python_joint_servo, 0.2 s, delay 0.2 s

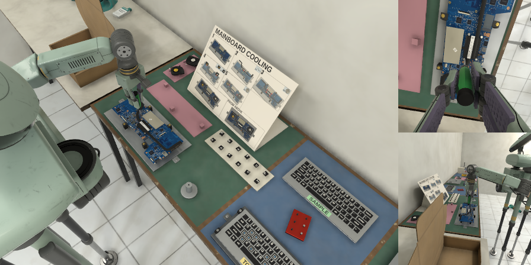R joints -100 105 71 121 67 98 53, 534 222 155, 0 0 -100, -98 -20 0, 20. Torso joints 616. Base. Camera 227 -493 974, 38 45 -81, 76 -65 0
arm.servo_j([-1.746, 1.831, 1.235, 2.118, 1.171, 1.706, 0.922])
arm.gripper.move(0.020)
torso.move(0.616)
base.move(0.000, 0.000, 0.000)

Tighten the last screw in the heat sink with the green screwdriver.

arm.servo_j([-1.782, 1.933, 1.264, 2.164, 1.104, 1.608, 0.040])
arm.gripper.move(0.000)
